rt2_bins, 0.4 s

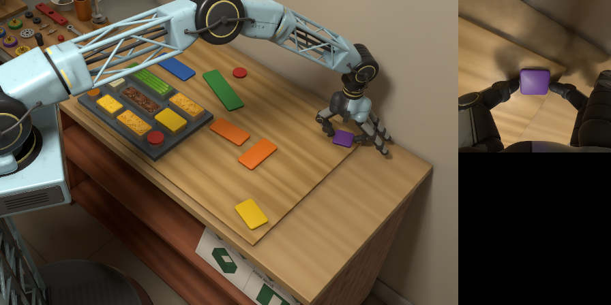R 950 125 26, 2 -2 -100, 80 -60 3, 55, tips 0 -41 165, 30 122 159, 0 37 166, -30 125 157. Base. Camera 280 -861 1243, 20 63 -75, 96 -28 2

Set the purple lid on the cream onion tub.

0 128 128 124 128 128 128 194 128 127 135 128 126 130 128 126 129 128 125 131 128 128 128
